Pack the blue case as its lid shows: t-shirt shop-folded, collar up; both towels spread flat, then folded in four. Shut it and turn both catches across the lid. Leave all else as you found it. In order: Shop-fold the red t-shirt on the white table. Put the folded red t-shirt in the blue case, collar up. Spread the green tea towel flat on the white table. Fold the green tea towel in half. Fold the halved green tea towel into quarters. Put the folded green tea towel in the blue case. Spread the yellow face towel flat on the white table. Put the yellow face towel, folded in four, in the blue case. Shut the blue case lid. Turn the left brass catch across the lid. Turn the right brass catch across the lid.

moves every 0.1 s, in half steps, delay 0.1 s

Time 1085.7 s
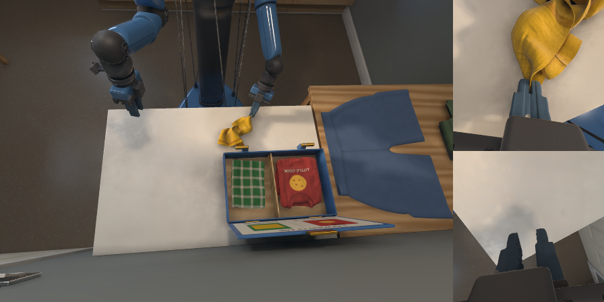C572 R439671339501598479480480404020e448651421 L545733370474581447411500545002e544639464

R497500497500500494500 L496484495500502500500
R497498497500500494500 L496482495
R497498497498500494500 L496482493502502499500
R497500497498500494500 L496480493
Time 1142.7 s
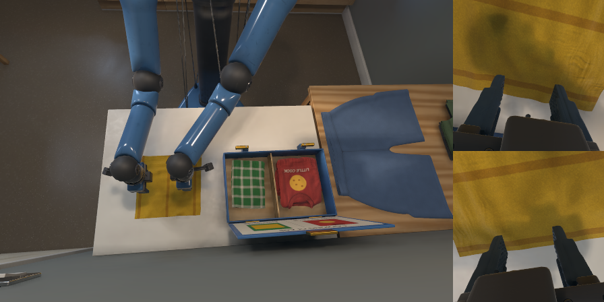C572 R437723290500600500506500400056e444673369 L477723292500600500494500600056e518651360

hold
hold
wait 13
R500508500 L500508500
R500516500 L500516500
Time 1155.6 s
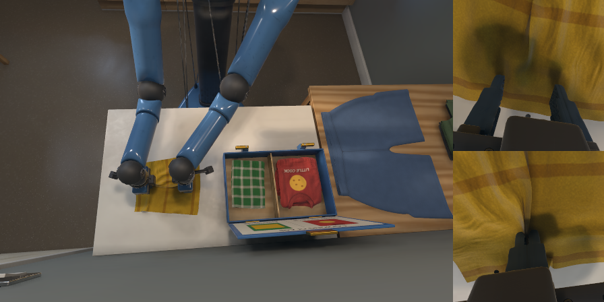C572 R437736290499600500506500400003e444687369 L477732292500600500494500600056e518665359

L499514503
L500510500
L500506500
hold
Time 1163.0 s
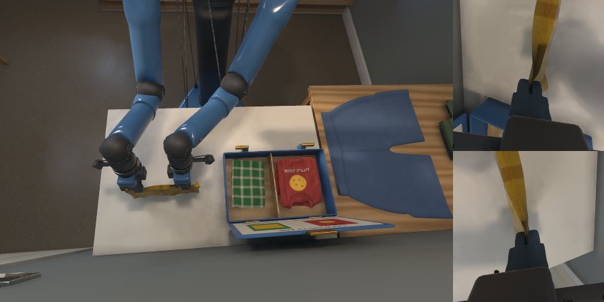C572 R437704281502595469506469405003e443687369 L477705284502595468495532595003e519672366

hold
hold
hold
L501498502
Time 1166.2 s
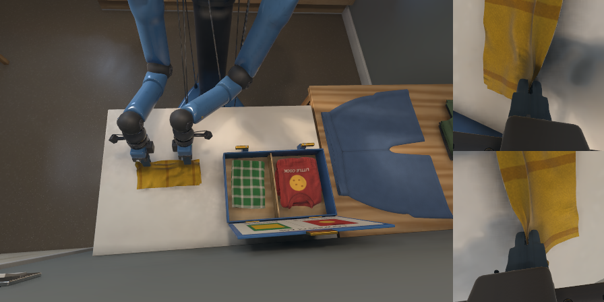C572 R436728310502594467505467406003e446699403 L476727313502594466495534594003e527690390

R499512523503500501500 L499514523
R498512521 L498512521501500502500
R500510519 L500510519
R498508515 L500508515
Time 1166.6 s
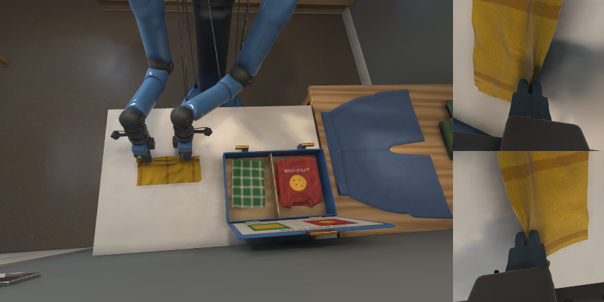C572 R435731315502595468506468405003e446700408 L476730318502594467494533594003e528692393

R500506513 L499506511
R500504506 L500504506
hold
L500500500
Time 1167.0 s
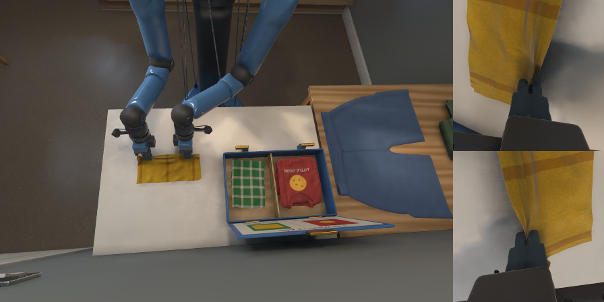C572 R435732317502595468506468405003e447700411 L475731320501594467494533594003e529692395

hold
R500498500500500500521 L500500500502500499521
hold
hold
hold
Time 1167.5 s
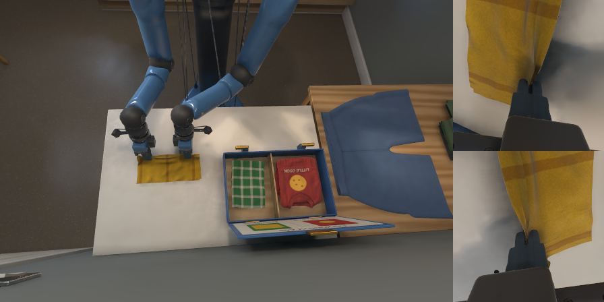C572 R435732317502595468506468405010e447700411 L475731320502595468494532595003e529692394

hold
hold
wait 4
R499500504 L499498504
R500502508 L499500509
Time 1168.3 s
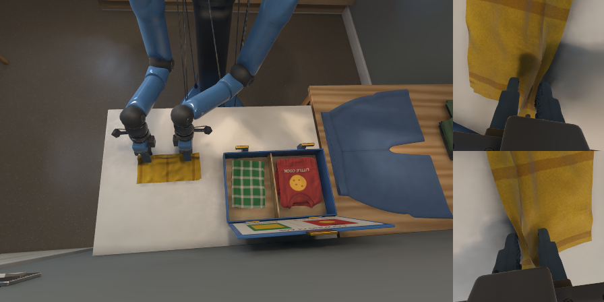C572 R435732317502595468506468405024e447700411 L475731320502595468494532595024e529692394

R500502513 L500500513
R500502513502500499500 L500500515
R500500513 L498500515502500499500
R498500515 L498500513
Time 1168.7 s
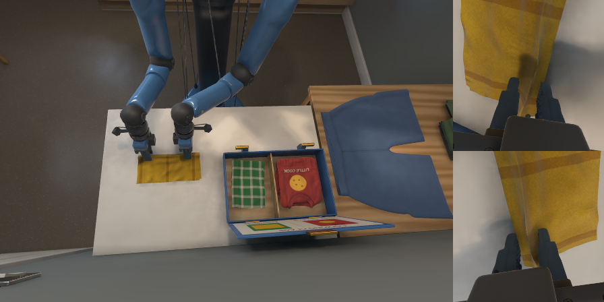C572 R435732320502595469505469405024e447700413 L475731322502595468494532595024e530693396

R498500515502500499500 L498500513
R498500515 L498500515503500501500
R499502517503500501500 L501500516
R499502517 L501500516502500499500
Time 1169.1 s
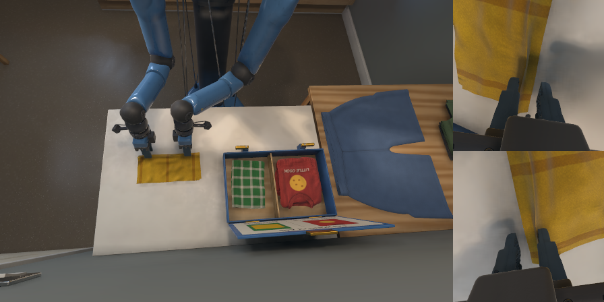C572 R435732323502595470505470405024e448700416 L475731325502595469494531595024e530693397

R499500517502500499500 L499500517502500499500
R499498517502500499500 L499498517
R499494517503500501500 L499496517503500501500
R498488515 L499490517504500501500
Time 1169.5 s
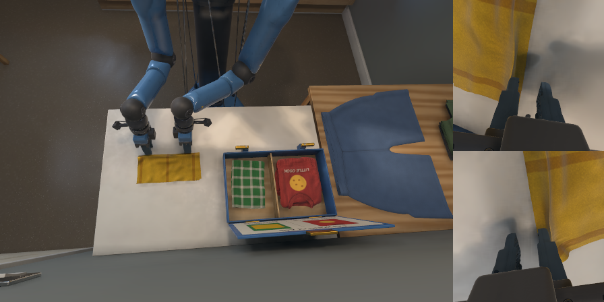C572 R434732327502596471506471404024e448700418 L475731329502596470494530595024e531694399

R498482515502500499500 L499484517504500499500
R496480514502500499500 L498482513504498501500
R495480510 L498482507505492503500
R494482506 L498482501505486503500
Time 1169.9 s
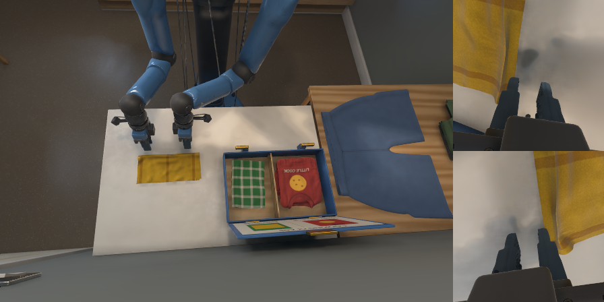C572 R434729330502596473506473404024e448700419 L475728332501596473494527596024e531694399

R491482505500502500500 L497482497503480503500
R489482504 L496482495504478505500
R484482503499502498500 L494482494504476505500
R482482503497502499500 L491480490504476505500
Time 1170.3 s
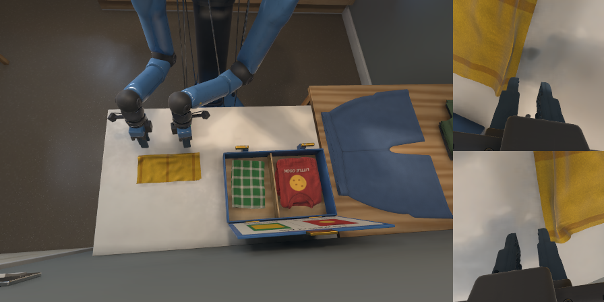C572 R432725331502596473505473404024e448700419 L474724332502597477480523595024e529693397

R482484502 L490482488504476505500
R482486502 L490484487504476507500
R479486500498502501500 L488486487504474507500
R479488500 L488488487504474505500
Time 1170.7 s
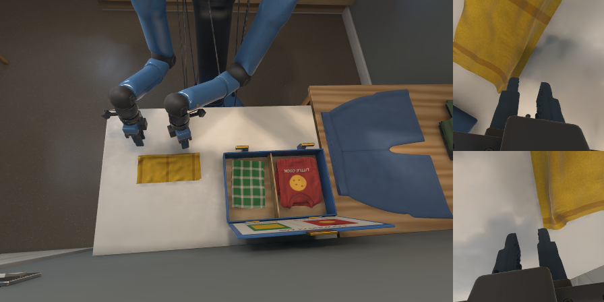C572 R428722332502596472504471404024e448700417 L472721330502598480461519590024e525690393

R479490500497502499500 L488492487504476505500
R481492500 L488496487504474505500
R483494499 L490498488504472505500
R483496499500502500500 L490498487503470503500
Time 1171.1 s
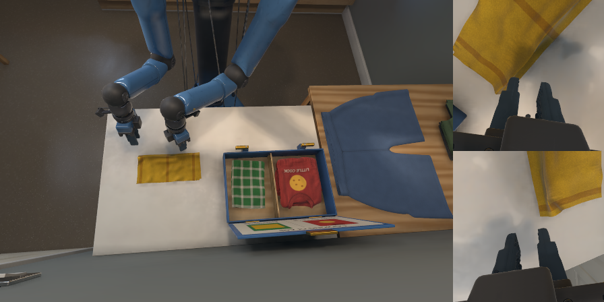C572 R423719332502595470502470405024e448700416 L469719327501599483444515581024e522688389

R483496499 L490500487505470503500
R483496499500502500500 L490498487505470503500
R483496499 L490498487503470503500
R483496499 L488498487503472503500
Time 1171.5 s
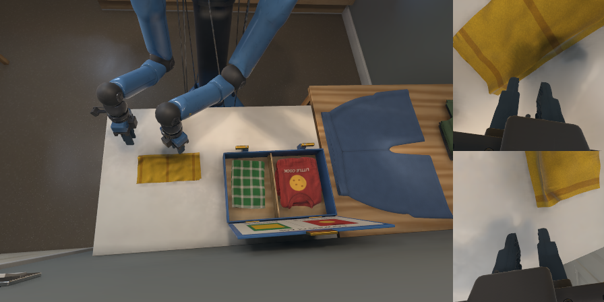C572 R420719331502595470501470405024e447700414 L467719324503599487426511566024e519685385

R484496497500502500500 L488500487505472503500
R484496497 L489500485505472503500
R485498498 L489500485503474503500
R487498498 L490498487503474503500
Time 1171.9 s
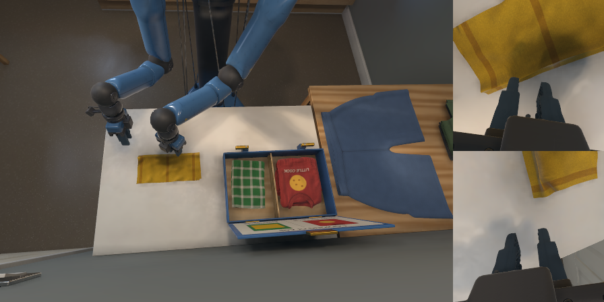C572 R416718331502595470500470405024e446700412 L464719321503600491413507549024e516681381

R486496496500502500500 L490500488503476503500
R486496496 L490498487503476503500
R487498498 L490498487503476503500
R487500498 L488500487503478501500
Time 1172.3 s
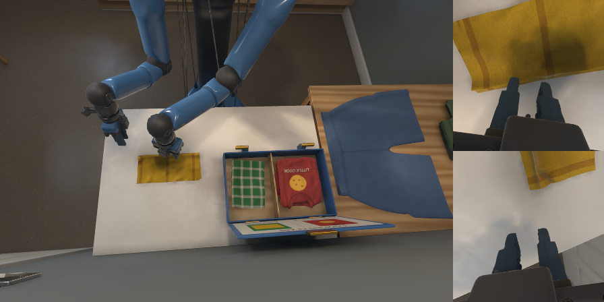C572 R413717330502595470499470405024e445700410 L462719318502600494405504532024e514678377

R487498498499502498500 L490500488503480501500
R489498497 L490498488503480503500
R491498497 L490498488503482503500
R491498497 L490500488503484501500
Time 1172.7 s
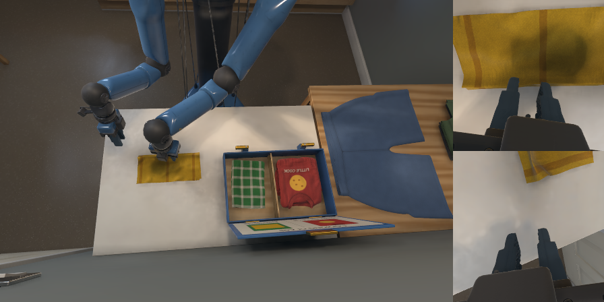C572 R410717330502595470498470405024e444700408 L459719315502600497401502516024e512674374

R491500497 L493500490503484501500
R491500497502502499500 L493500492503484501500
R492500496 L493498490501486502500
R493498498 L493498492501488502500
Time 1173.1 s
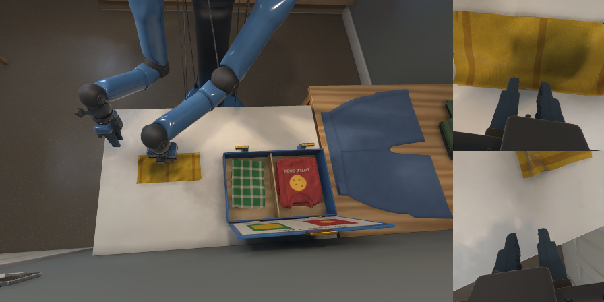C572 R408717329502595470497470405024e442700406 L457719312501600499400501503024e510671371

R493498498 L496500493503490501500
L496498493503492501500
R497500499 L497498497500494500500
hold
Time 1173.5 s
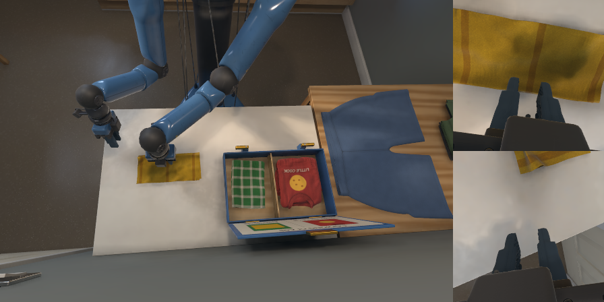C572 R407717328502595470497470405024e442700405 L456719311500600500400500495024e509669369

hold
hold
L500506500500502500540
L499514498500500500540
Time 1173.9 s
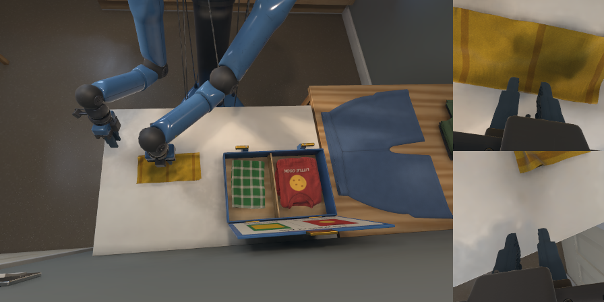C572 R406717328502595470497470405024e442699405 L456719311500600500400500494024e509668369

L501518497500500500540
L501522497500500500540
L501526497500500500540
L501528496500500500538
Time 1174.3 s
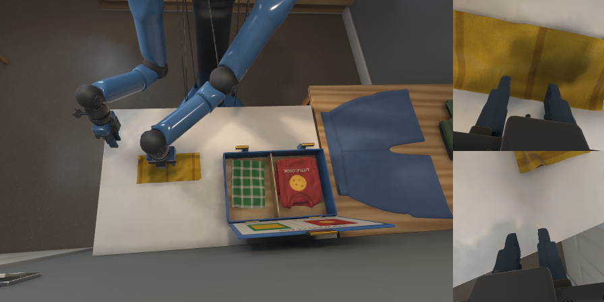C572 R406717328502595470497470405024e442699405 L456723310500600500400500494049e509668369

L499530496
L499530496
L499526496
L501522497
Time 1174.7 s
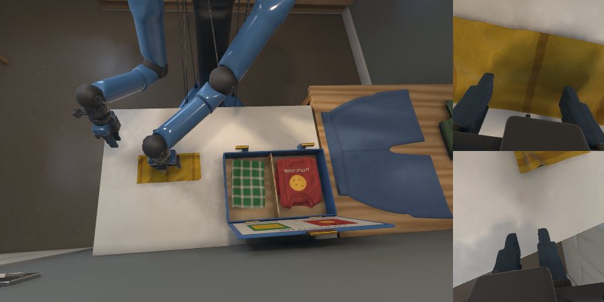C572 R406717328502595470497470405024e442700405 L456730309500600500400500494080e509668369

L501518497
L501514497
L499506498
hold
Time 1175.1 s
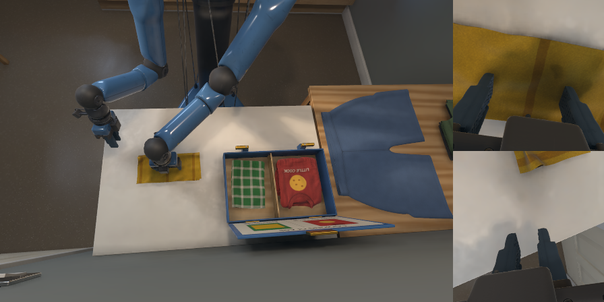C572 R406717328502595470497470405024e442699405 L456734308500600500400500494080e509667368

hold
L501500502
L501504502
L500508500
L500508500
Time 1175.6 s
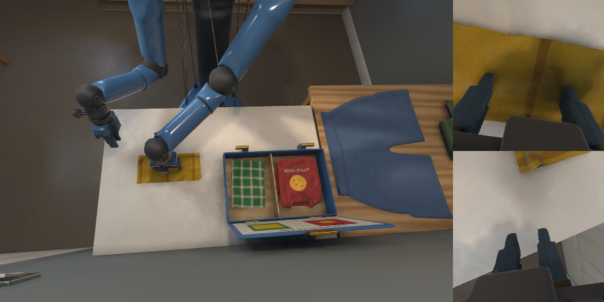C572 R406717328502595470497470405024e442700405 L456735309500600500400500494080e509667368

L500508500
hold
hold
hold
L500502500500500500492
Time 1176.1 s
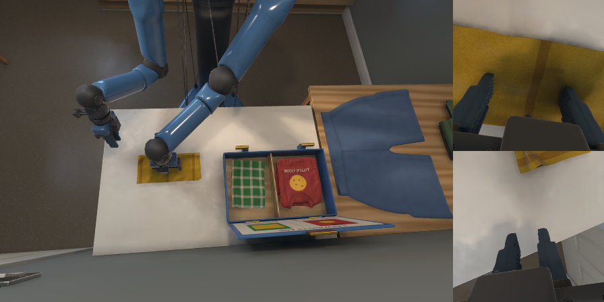C572 R406717328502595470497470405024e442699405 L456736308500600500400500494080e508666368

L500504500
L500506500
hold
R500500500 L501508502500500500492
hold
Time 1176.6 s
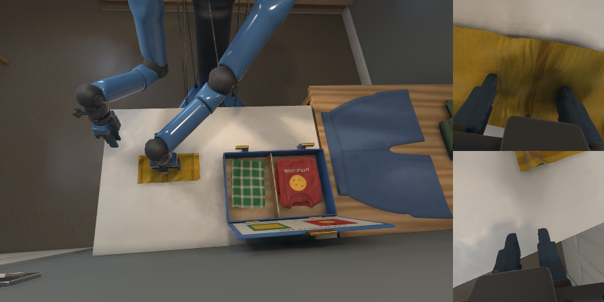C572 R406717328502595470497470405024e442699405 L456736308500600500400500494066e508666368

L503508501500500500492
hold
L501510502502500499492
hold
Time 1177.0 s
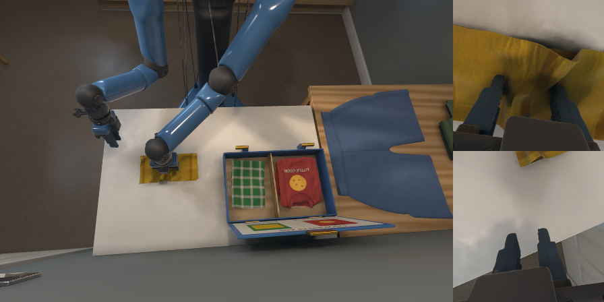C572 R406717328502595470497470405024e442700405 L456736308500600500400500494051e508667368

L503508501500500500492
hold
L501510502500500500492
hold
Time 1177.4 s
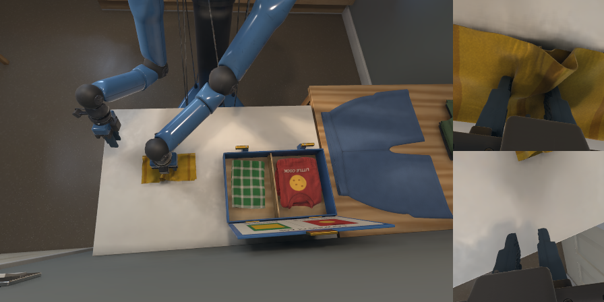C572 R406717328502595470497470405024e442700405 L456736308500600499400500494036e508667368

L503508501502500499492
hold
L501510502500500500492
hold
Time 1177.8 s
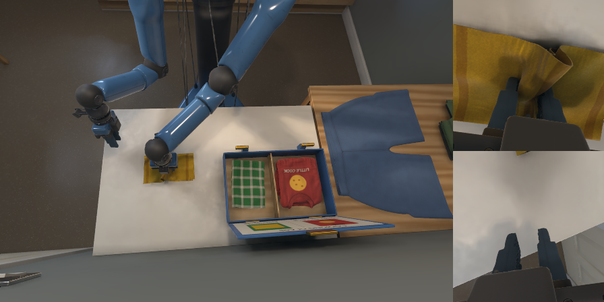C572 R406717328502595470497470405024e442700405 L456736308500600500400500494020e508666368

L503508501500500500492
hold
L501508502502500499495
hold
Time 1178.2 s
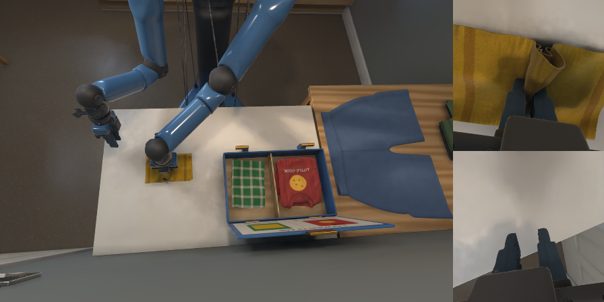C572 R406717328502595470497470405024e442700405 L456736308500600499400500494008e508667368

L503510501500500500497
hold
L503508501
hold
hold
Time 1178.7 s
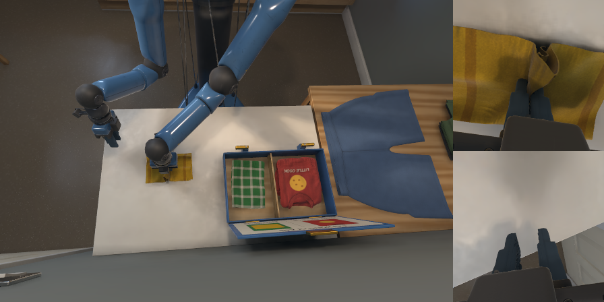C572 R406717328502595470497470405024e442700405 L456736308499600499400499494006e508666368

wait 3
L503510501
hold
hold
L503508501
hold
hold
L503510501
hold
hold
L503508501
hold
hold
L503504501
